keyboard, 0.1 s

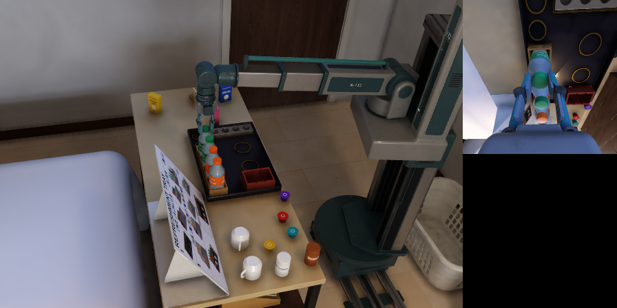R -55 1068 1370, 0 100 0, 97 0 24, 29. Base. Camera 1225, 2 66 75, 100 -4 0

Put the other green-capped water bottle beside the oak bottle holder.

> z15
